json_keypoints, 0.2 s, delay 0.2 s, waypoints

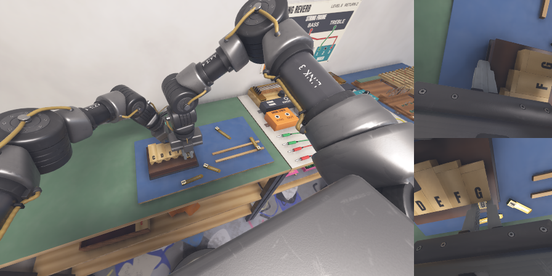R 490 -120 71, -1 0 -100, -11 -99 0, 14. L 608 -108 47, -4 -48 -88, -99 11 -1, 0. Base. Camera 121 -32 604, 59 -27 -76, -42 -91 0
{"right": {"points": [491.2, -120.1, 190.5, 491.7, -103.1, 70.5, 488.1, -136.7, 70.5]}, "left": {"points": [613.6, -50.9, 152.6, 598.2, -107.0, 47.2, 618.1, -109.2, 47.4]}, "base": [0.0, 0.0, 0.000]}

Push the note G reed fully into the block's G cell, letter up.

{"right": {"points": [489.9, -120.0, 193.9, 491.4, -98.6, 73.9, 486.9, -141.1, 73.9]}, "left": {"points": [615.1, -50.0, 152.5, 599.4, -106.0, 47.1, 619.4, -108.1, 47.2]}, "base": [0.0, 0.0, -0.001]}
